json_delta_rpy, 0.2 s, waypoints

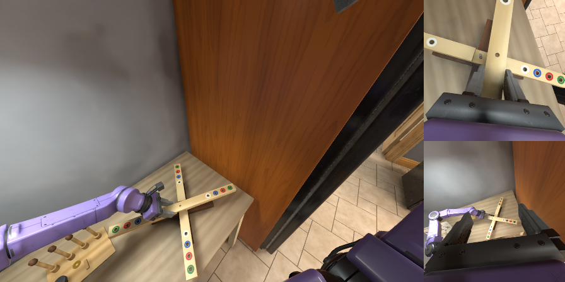R 344 -275 1607, 67 42 -61, 43 -89 -15, 94. L 469 57 939, 4 -58 -81, -100 -8 1, 40. Base. Camera 132 -26 1564, 74 -24 -63, -31 -95 0

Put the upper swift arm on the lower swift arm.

{"right": {"position": {"x": -0.4, "y": 0.1, "z": 0.1}}, "left": {"position": {"x": 1.4, "y": -4.4, "z": -7.2}, "rotation": {"roll": -0.6, "pitch": -0.3, "yaw": -5.5}, "grip": 0.31}}
